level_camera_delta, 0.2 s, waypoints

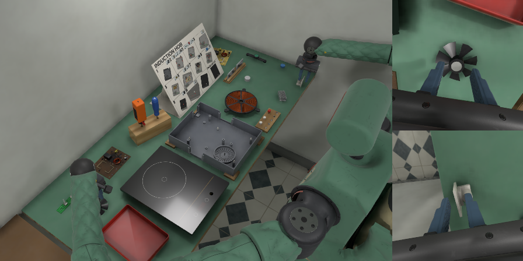R 573 1245 1470, 0 100 0, -89 0 46, 26. L -387 1238 724, 1 100 0, -56 0 -83, 46. Base. Camera 1289, 0 75 66, 100 0 0

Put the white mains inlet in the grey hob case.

R500500500500501500474 L500500499500500500500 B500500500
